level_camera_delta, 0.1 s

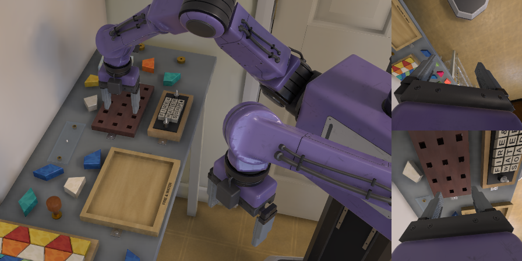R -156 893 967, 1 100 1, 98 -1 -18, 67. L 105 694 479, 0 100 0, 68 0 -73, 94. Camera 973, 4 71 70, 100 -5 0

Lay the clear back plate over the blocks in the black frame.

R429503464499499501500 L500500500500500500500
